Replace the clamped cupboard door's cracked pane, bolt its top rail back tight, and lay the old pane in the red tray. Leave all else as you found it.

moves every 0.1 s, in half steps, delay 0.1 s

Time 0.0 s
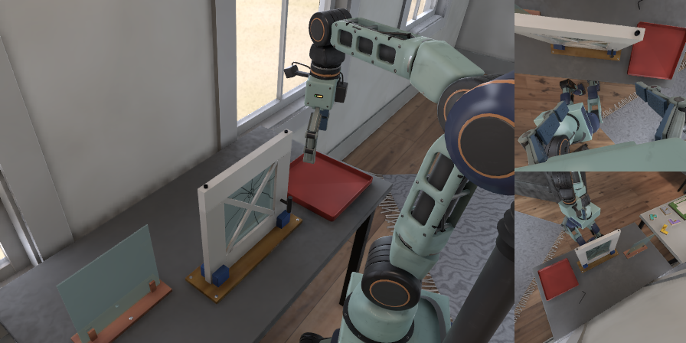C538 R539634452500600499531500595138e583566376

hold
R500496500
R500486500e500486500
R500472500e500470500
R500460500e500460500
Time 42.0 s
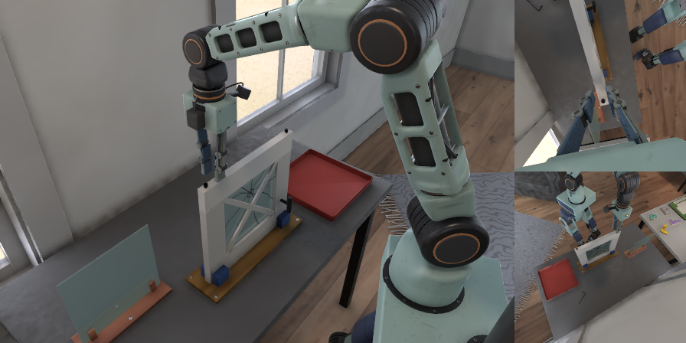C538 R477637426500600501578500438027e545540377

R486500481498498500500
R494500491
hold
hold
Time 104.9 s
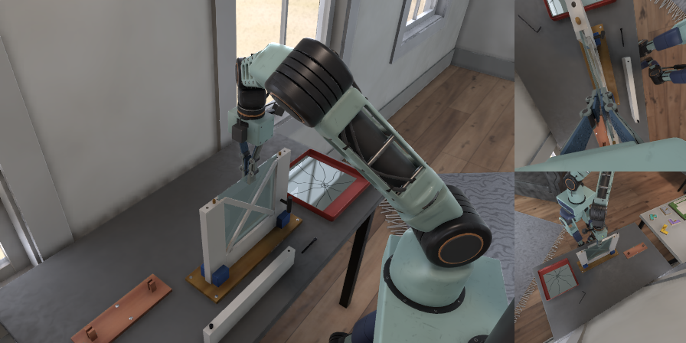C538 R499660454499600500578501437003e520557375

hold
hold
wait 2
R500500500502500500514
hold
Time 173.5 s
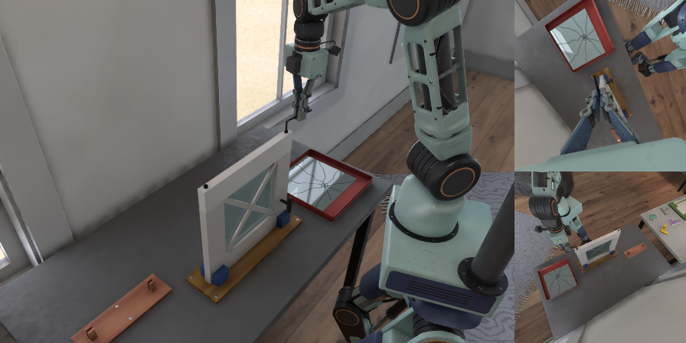C538 R533635491500600500556500417003e567536415

R507500484500540500500
R505500485500540498500
R502500483498540498500
R502500483498540498500
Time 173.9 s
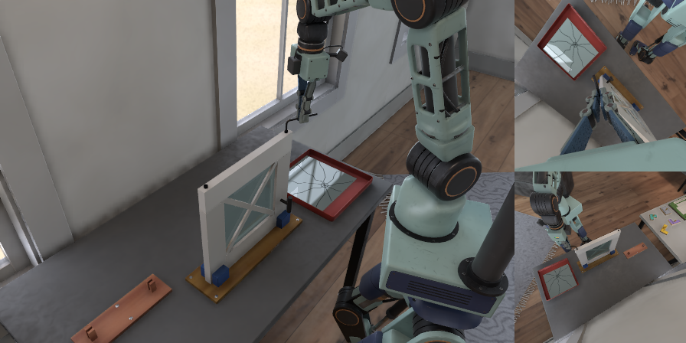C538 R535635488500600500531500405003e567536411

R500500482500542500500
R500500482500542500500
R498500482498542498500
R496500482498542498500
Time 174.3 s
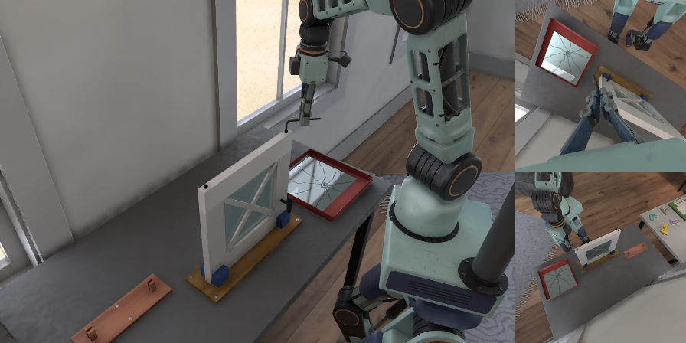C538 R535635485500600500504500400003e565537407

R496500480500542498500
R494500481500542498500
R494500481498542498500
R492500481498544500500
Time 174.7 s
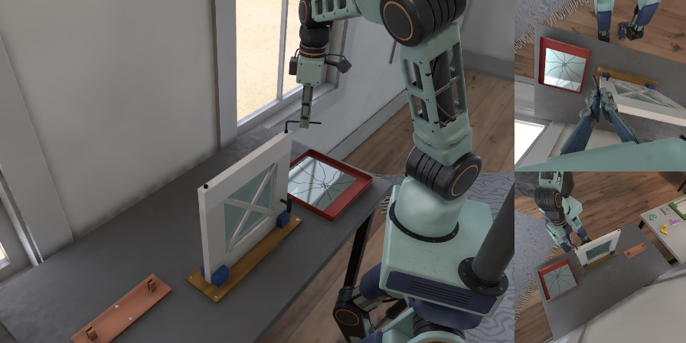C538 R535635482500600500477500403004e561540401

R489500480498544500500
R488500480498542498500
R488500480498544498500
R486500481498544500500e457532470
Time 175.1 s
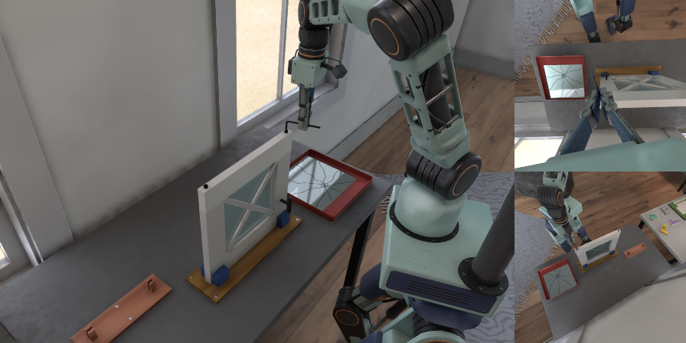C538 R534635479500600500450500413005e555544396

R484500483498540500500e455534473
R484500483498536500500
R485500487498530500500
R487500488498522500500
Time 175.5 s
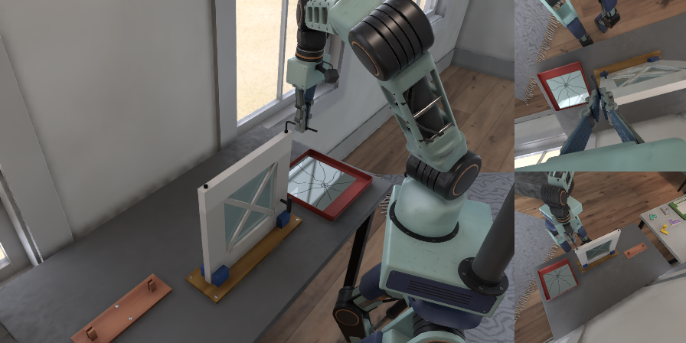C538 R533635477500600501432501427005e549549392

R488500490498514500500
hold
hold
R490500494498502500500
